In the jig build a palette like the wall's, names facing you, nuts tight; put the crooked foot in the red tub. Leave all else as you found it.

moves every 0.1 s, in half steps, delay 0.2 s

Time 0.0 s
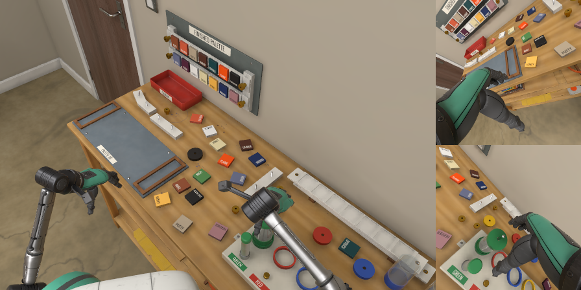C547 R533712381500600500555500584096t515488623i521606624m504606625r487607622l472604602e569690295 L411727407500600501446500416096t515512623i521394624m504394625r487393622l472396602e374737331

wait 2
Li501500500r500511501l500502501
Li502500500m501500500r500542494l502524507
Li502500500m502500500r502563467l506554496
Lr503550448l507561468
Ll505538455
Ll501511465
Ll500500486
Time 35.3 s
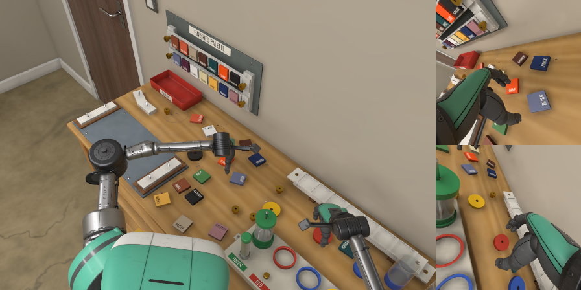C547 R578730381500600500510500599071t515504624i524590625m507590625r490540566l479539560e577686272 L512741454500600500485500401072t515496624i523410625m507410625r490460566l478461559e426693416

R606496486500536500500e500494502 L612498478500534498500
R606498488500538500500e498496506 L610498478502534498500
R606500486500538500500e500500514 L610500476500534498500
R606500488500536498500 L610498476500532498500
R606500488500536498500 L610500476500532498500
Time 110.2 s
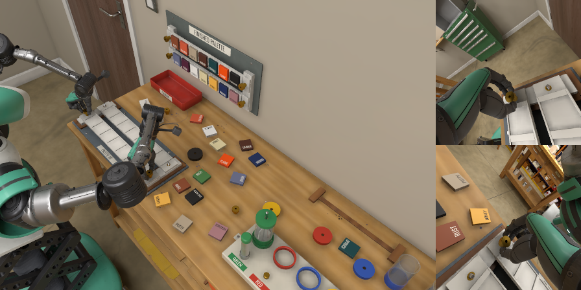C547 R437748446500600500452500412018t515530624i524564625m506562624r490540565l479539558e438689389 L360746528501600500578499438018t515470624i524437625m506437625r490459565l479461558e302675530

R502498500500620500500t504513496i499492498m500498499r500500497l501500498e503508442 L496498498500620500500t501480493i498511497m499509497r500500497
R500498500500624500500t504516495i499491497m500496498r500500497l501500498 L496500498500622500500l500500498
R502498500500624500500t505519493i498490496m500495498r500500497l500500498e495510410 L496500498498622500500r500500497l500500498e372566510
R502498500502622500500t505520493i498489496r500500497l500500498 L496500498498622498500t501482494i498511497m500508497l500500498
R500496500502622500500t505522493i498488497m500494498l500500498e480516390 L494500500500620498500t501484495i498510497r500500497l500499498
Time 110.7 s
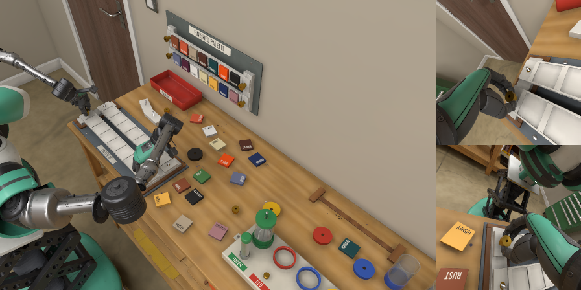C547 R438748446501600499400501492016t513531623i524564625m506560623r491540560l479539554e438691374 L360746528500600499490499400016t515469624i524437626m505438625r490460561l479461555e279681532

R500496500502620500500t505522492i498487496m500493498r500501498l500501498 L494500500500618498500t501486495i499509497m501507497l500499498e382592470
R500498498502616500500 L496500500500612498500t500487496m500506498r499499498
R500498498502610500500t505519493i498488496m499494498e463526409 L496502502498608498500t500488496i499509497l500499499e452550481
R500498498502606500500t505517494i498490497m499496498r499501499l500501499 L498500502498604498500t500488497l500499499
R500498498502604500500t505515496i498491498m500497499 L496500502498602496500r500499499
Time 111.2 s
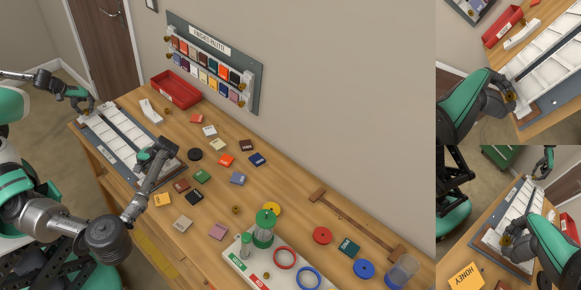C547 R439748446501600499441501581015t514532624i524564625m506559623r491540557l479540552e431697349 L360746528499600500410499456017t515469624i525437625m506437625r490459557l479460552e253701527

R500498498502602500500t504514496m500498499r499502499l500501499 L496502502496600496500l500499499
R500498500502602500500t504513496i499490497 L498500504496600498500e530494518
R500500500502602498500t503512496i499491497m500499499 L500500504498600500500t501489497r500499499
R500500500502602498500t503512497m500499500r500501500 L500500502498602500500i498508498
R498498500500604498500 L500500502498602500500t501490497r500499499
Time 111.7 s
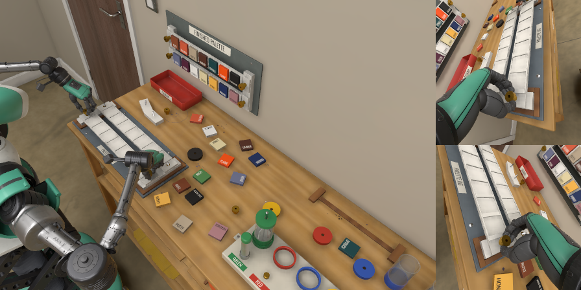C547 R439748445500600499526501597016t515531624i524564625m506559623r490542556l478542551e425703338 L360746529500600501409500542017t515469624i525437625m506437625r490458556l478458551e257700529

R498500500500608500500t503516495i498490497m500498499e527458548 L500500502498606500500e591470533
R498500500500614500500t503515495i498491497 L502500502498612500500m501506498
R500500500500618498500m500498499 L502500502498616502500t500491498e610474522
R498500500500620498500e540434621 L502500500498620502500
R498500500500622498500e528434630 L502500500500620500500i499507498
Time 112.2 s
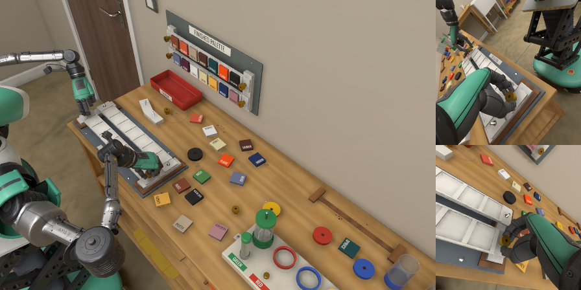C547 R438748445499600500594501534016t515531624i523564625m506559623r490543556l478542551e432693352 L360746529501600500482500598017t515469624i524437626m506437625r490457556l478458551e279694536

R498500500498624498500t504518494i499490497m500497499 L502500500500620500500t501491497i499506498m500505498e596482498
R498500502498624500500i499489497e506456618 L502500500500620500500t501492497e584480495
R498500502498622500500e492452602 L502500498500620500500t501492498i499505499
R500498502498602498500e483452578 L502500498500602500500t501491498
R500500502498580498500e487470552 L500500498500578500500t501487497i499507498m499507498
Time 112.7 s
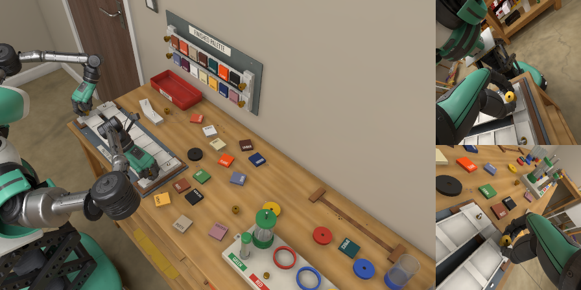C547 R437748445500600501576501434015t514531624i524564625m506559623r490543556l478542551e435680381 L360746529501600500578500563018t515470624i524437625m507437625r490457556l478458551e301689535

R500500500500566500500t505516495i498490497e489480536 L500500498500562500500m499506498e518486494
R500500500500560502500e475458536 L502500498500558500500t501489497i499506498m500505498e512480494
R500500500500544500500e469448533 L502500498500542500500t501490497i499505498m500504498
Rt504515495m500499499 L500500498500520500500t501491497
R502500498t504515496
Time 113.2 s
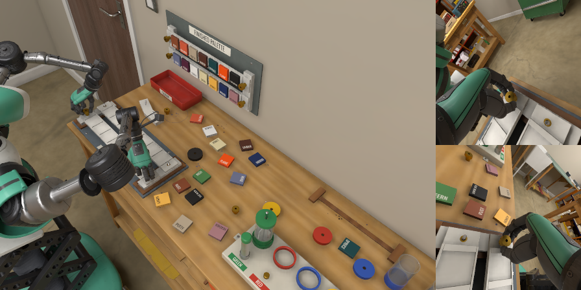C547 R437748445500600500528500404015t515531624i524564625m506559623r490543556l478542551e430670393 L360746529500600499599500511017t515470624i524437625m506438625r490457556l478458551e306685534

Lt500488497i499506498m500505498
Lt500485496i499508498m500506498
Rt504516495 Lt501484495m500507497
Rt502511497i499494498m500499500 Lt500490497i499506498m500504498
R502500498500498500500t501502500i500498500 L500498500500498500500t500498500i499501500m500501500
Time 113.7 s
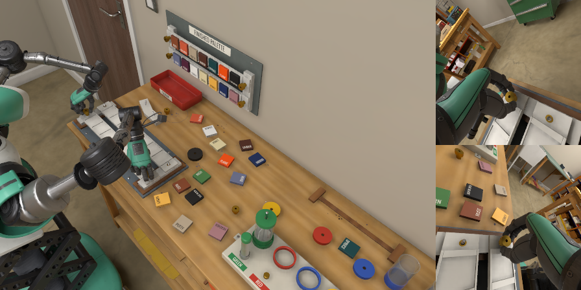C547 R437748445500600500526500403016t515531624i524564625m506559623r490543556l478542551e429669393 L360747529500600499600500509017t515470624i524437625m506438625r490457556l478458551e306685534

R500498498500496500500t500499500i500501500m500501500 L498498500t500501500i500499500m500499500
Rt500499500i500502500m500502500 L498500500500498500500t500502500i500498500m500499500
R500500500500486500500t500499500i500502500m500503500 L500500500500484500500t500502500i500498500m500498500
R502500498500446500500t500498500i500503500m500503500e496488480 L500500500500444500500t500502500i500497500m500497500
R504498498500406500500t500494500i500506500m500508501r500499502l500499501 L500498502502406500500t500506500i500493500m500493500r500501502l500501501
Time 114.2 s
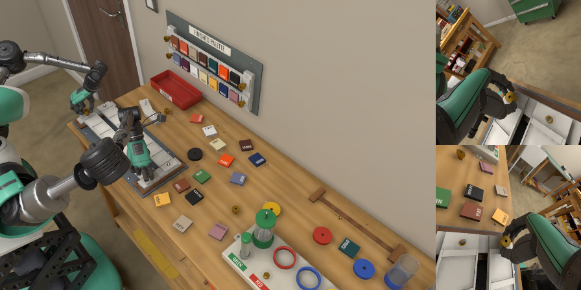C547 R437748445500600500531500405021t515528625i524566625m506561623r490543556l478542551e429669393 L360746529500600499599500514022t515472624i524435625m506436625r490457556l478458551e305685534

R502496496500386500500t500494499m500508501r500498504l501497503e509508428 L498498502500384500500t500505500r500502506l501502505e464510509
R500498498500380500500m500507501r500499503l501498505e522542404 L498498500500380500500m500495500r500502506l500501504
R502498500502380500500t500499500m500504501r500499506e526572386 L498498502500380500500i499499500r500503504l501502504
R504500500502380500500l500500502e518592372 L498500502500380500500t500501500r500500504l500501504
R502498500502380500500r500499505l500501503e502604364 L498498502500378500500l501501504
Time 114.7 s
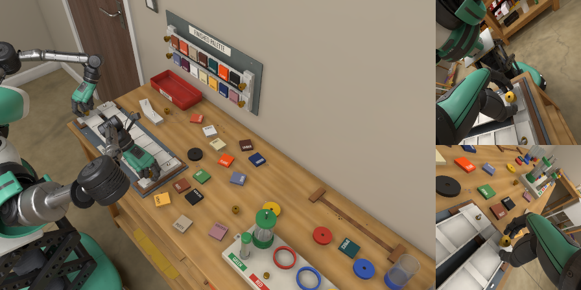C547 R438748445499600500595500470034t515522624i524571625m506570624r490541561l479539555e432675373 L360747529500600500546500589034t515477624i524429625m506428625r490460562l478460555e295688536

R502498500500380498500r500500502 L496500498498380500500r500499503
R502498500500382498500r500500502l500500502 L496498498500382500500
R502500502500384500500l500500501 L496500500500384500500l500500501
R502500502502390500500l500500501 L498498500500390498500
R504500502502396500500l501500501 L498500498500396498500
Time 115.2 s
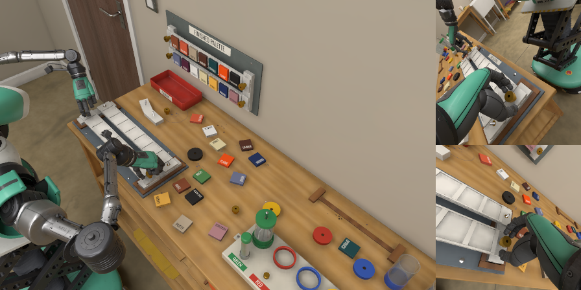C547 R438747445500600499574501568034t515522624i524571625m506571625r490540566l478539558e428697344 L360746529499600500446500584035t515478624i523429625m506428625r490460566l479461559e269694533

R502500502502400502500 L498500496500400500500
R502500504502400502500 L498500496500400500500
R502498504502400502500 L500498498500400500500
R500498504500400502500 L500498498500400500500
R498498504500398502500 L500500498500400502500
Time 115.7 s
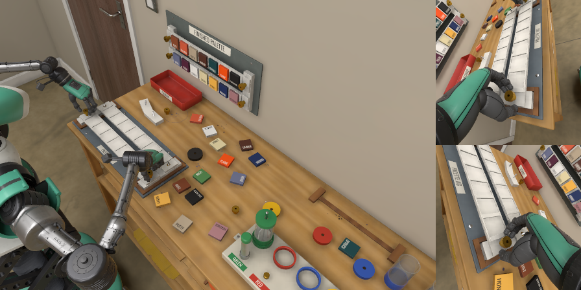C547 R438748446501600500493500600034t515522624i524571625m506571625r490540566l479539559e426702340 L359746529500600500400500509035t515478624i523429625m506428625r490460566l479461560e252703526

R498500502500396502500 L500500498500398502500
R498500502502396500500e535472577 L502500498502394502500
R498500502502392500500 L504500498502390502500
R498500500500384500500e532474602 L502500498502384502500
R498502500498380500500 L502500500500378502500e629428534
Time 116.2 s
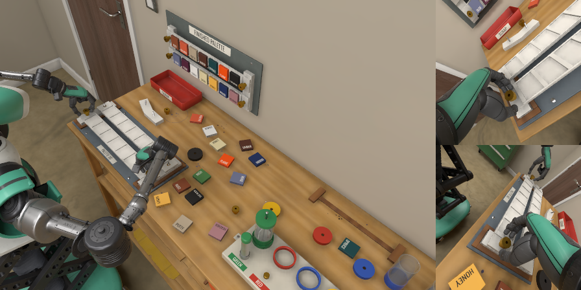C547 R438747446501600500416500555034t515522624i524571625m506571625r490540566l479539559e435695357 L360746528500600499432500427035t515478624i523429625m506428625r490460566l479461560e258698529

R498500500500378498500 L502500502500376502500e636426522
R496500498500378498500e508480596 L502498502502378504500e638436508
R496502496498378498500 L502498500502378504500i500501500e624454500
R498500496498380498500t500505500i500495500m500495500 L502498498500378504500t500494500i500505500m500506500e612454486
R500500496498380498500i500490500m500491500 L502498498498378504500t500490500m500510500e594446475
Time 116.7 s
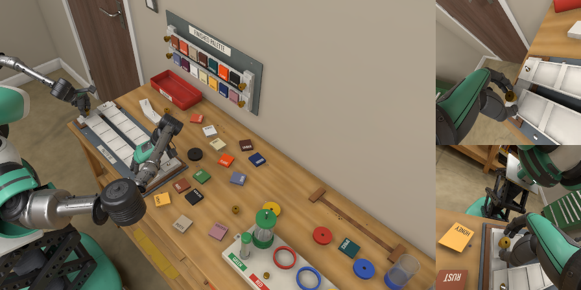C547 R437748446500600501412500453034t515522624i524571625m506571625r490540566l479539559e438690382 L360746528502600500531499405035t515478624i523429625m506428625r490460566l479461560e289683534

R500500496498408498500t500505500i500496500m500496500 L502498500500408504500t500496500i500505500m500505500e564460477
R500498498500454498500t500504500i500495500m500496500 L500496500500454502500t500496500i500505500m500505500
Rt500505499i500499500m500499500 L498498498500486502500t500498499i500502499m500502499
Rt501516495i499493498m500493497r500500497l500500498 L500498498500498500500t501487496i499506498m500507497r500500498l500499498
R500500500500530500500t503527490i498488496m500489495 L500498498500530500500t502477492i498511496m500511495r500500497l501500497
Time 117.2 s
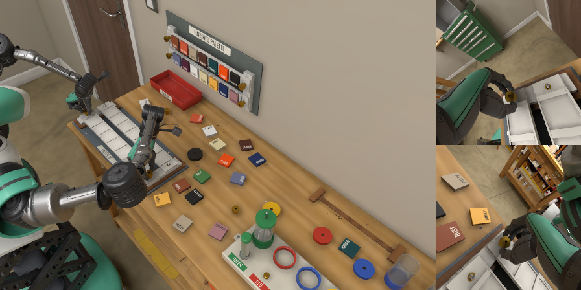C547 R437747446500600500456500410022t515527625i524564625m506564625r490540566l479539559e438688389 L360746528500600500581500442020t515471624i524435626m506436625r490460566l479461560e303675530

R502500502500576500500t503527490i498486495m500489495r500500497l500500497e504506478 L498498500500576500500l501500497e458494503
R502498502500610500500t503526490i497483494m500491497r500500497 L496498500500610500500t502482494i499510497m500509497r500500497l501499497
R502498500500620500500t505524491i497483494r500500497l501501498e503510438 L496498498500620500500t501481494i499511497r500500497l501500498
R502498500500622500500t506521493i497485495m499493498r500500497l501501498 L496500498498622498500t501479493m499509497l500500498
R502498502500624500500t506519494i498488497m499495498r500500497l500501498e493508408 L496500498498622498500t500478492i498512496m499510495r500500497l500500498e372572506
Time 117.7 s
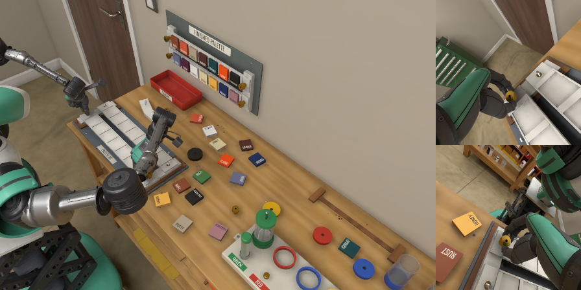C547 R437748446500600500411500455014t512532623i524563625m506559623r490540562l479540556e439690382 L360746528500600500529500404017t517468624i524435625m506437625r490460561l479460555e290676532

R502498500502624500500t506516495i498490497m500497499l500500498 L496500498500622498500t500479492l500500498
R502498500502624500500t505513496i499491497m500499499r500501497l500500498 L496500500500620498500t500481493m500509496r500499497l500499498
R502498498502618500500t504510497i499493497m501500500l500501498 L496500500500616498500t499482494i498511497l500499498
R502498498502612500500t504509498i499494498m500501500 L498500500500612498500m500508497
R500498498502608500500i498492498r499501499l500501499e463520415 L498500502498608498500t499483494i499511497r499499499l500499499e458542481
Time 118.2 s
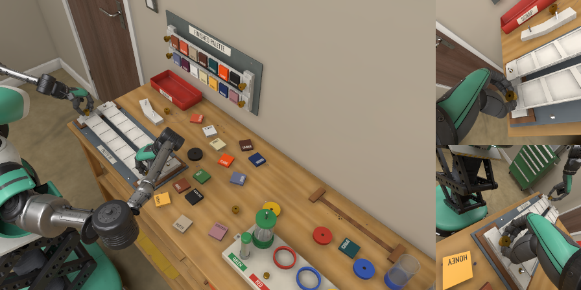C547 R438748446501600499417501556016t514531624i525563625m506559623r490541557l479541552e435695357 L360746528499600500431499428016t517468624i524435625m505438624r491459557l479460552e259696529

R500498498502606500500t505512497i498490497m500498499 L498500502498604498500t499484494
R500498498502602500500t505514496m500497499r500501499 L498500502498600496500t499485495i499510497m501508497r499499499
R500500498502602500500i498489497m500496499r500502499 L498500502498600498500r500499499
R500500498500602500500 L498500502498600500500t499486495m500508497
R498500498500602498500 L498500502496600500500
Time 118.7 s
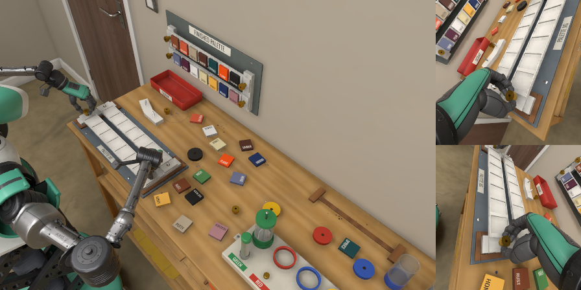C547 R439748446500600499494501600015t514530624i524563625m506559623r490542556l478542551e426701340 L360746529500600501401500512017t515467624i524435625m506437625r490458556l478459551e253702526

R498500498500602498500t505513497m500499500 L498500502496602500500
R498500500502604498500t505512497i498491498 L500500502496604500500
R498500500500608498500t505511497i498492498 L500500500498608500500
R498500500500614498500t505510498i498493498m500500501e543444583 L500500500498612500500t501488496i498508498m501507497r500499500e600476528
R498502500500618500500t505509498m500501500 L502500500498616500500t502485495i498509497m500509496
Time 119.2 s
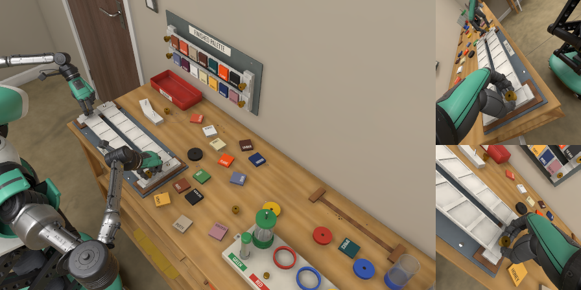C547 R438748445499600500575500566016t514530624i524563626m506558624r490543556l478542551e428699343 L360747529500600501448500586017t514468623i524436625m505437625r490458556l478459551e269696534

R498502500500620498500t505508498i499494498m500501500e536430625 L502500500500620500500t502489497i499506498m500506497e608482510
R498500500498622498500t504507498m500501500e526434634 L502500500500622500500m500506498e604478502
R498500500498624498500r500499501 L500498500500622500500t501487496e594478497
R498500502498622500500t504510498i499494498e502456618 L500498498500620500500t501486496i499507498m500507498e578480491
R496502502498618500500t504512497i499493498m500498499e490452600 L500500498500616500500
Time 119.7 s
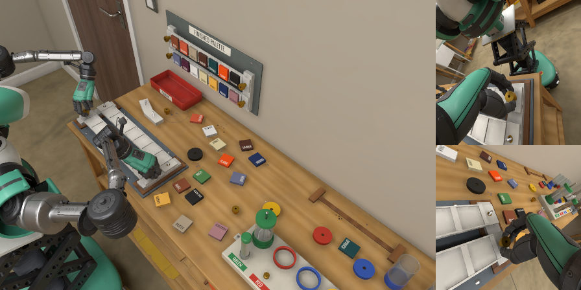C547 R438748445500600501594500467017t515528624i524562625m506559624r490543556l478542551e436684372 L360747529501600500549500587017t515469624i524436625m506437625r490457556l478459551e295690536

R498498502498598500500t504513497m500497499r500501499e483454574 L500500498500596500500t501484495i499508498m500508497
R498500502498576500500i499492498 L500500498500574500500
R500500500498562500500e489482538 L500498500502560500500e514486494
R498502500498556500500t504511497m500498499e471452542 L500500500502554500500e510480492
R500500500500540500500e467444533 L498500500500538500500
